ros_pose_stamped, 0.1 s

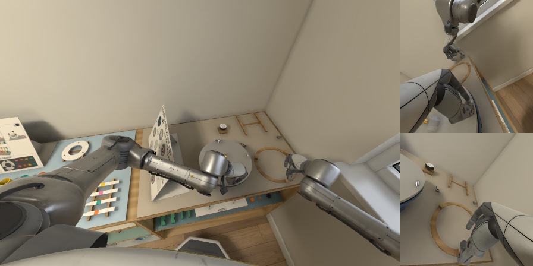R 527 -363 956, 0 0 -100, 100 -9 0, 17, tips 16 28 122, 18 74 123, 7 47 80, -11 43 71. L 424 -106 976, 0 0 -100, -45 89 0, 7, tips 16 -34 134, 17 -67 136, 7 -49 67, -11 -47 60. Base. Camera 133 8 1628, 65 9 -76, 14 -99 0
right_pose: {position: {x: 0.5268, y: -0.3630, z: 0.9556}, orientation: {x: 0.738, y: 0.674, z: 0.000, w: 0.001}}
right_gripper: {position: 0.0167}
right_thumb: {thumb_x: 0.0159, thumb_y: 0.0276, thumb_z: 0.1222}
right_index: {index_x: 0.0176, index_y: 0.0735, index_z: 0.1234}
right_middle: {middle_x: 0.0072, middle_y: 0.0474, middle_z: 0.0800}
right_ring: {ring_x: -0.0106, ring_y: 0.0433, ring_z: 0.0711}
left_pose: {position: {x: 0.4240, y: -0.1061, z: 0.9758}, orientation: {x: 0.232, y: -0.973, z: 0.001, w: 0.000}}
left_gripper: {position: 0.0074}
left_thumb: {thumb_x: 0.0159, thumb_y: -0.0342, thumb_z: 0.1340}
left_index: {index_x: 0.0167, index_y: -0.0670, index_z: 0.1362}
left_middle: {middle_x: 0.0073, middle_y: -0.0487, middle_z: 0.0673}
left_ring: {ring_x: -0.0108, ring_y: -0.0467, ring_z: 0.0603}
base: {forward: 0.0000, left: 0.0000, turn_left: 0.000}

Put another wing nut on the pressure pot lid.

right_pose: {position: {x: 0.5266, y: -0.3629, z: 0.9558}, orientation: {x: 0.738, y: 0.674, z: 0.000, w: 0.001}}
right_gripper: {position: 0.0163}
right_thumb: {thumb_x: 0.0158, thumb_y: 0.0280, thumb_z: 0.1222}
right_middle: {middle_x: 0.0072, middle_y: 0.0470, middle_z: 0.0793}
right_ring: {ring_x: -0.0106, ring_y: 0.0433, ring_z: 0.0704}
left_pose: {position: {x: 0.4104, y: -0.0998, z: 0.9765}, orientation: {x: 0.233, y: -0.973, z: 0.000, w: 0.000}}
left_gripper: {position: 0.0172}
left_thumb: {thumb_x: 0.0143, thumb_y: -0.0266, thumb_z: 0.1340}
left_index: {index_x: 0.0157, index_y: -0.0759, index_z: 0.1352}
left_middle: {middle_x: 0.0073, middle_y: -0.0477, middle_z: 0.0713}
left_ring: {ring_x: -0.0108, ring_y: -0.0457, ring_z: 0.0648}
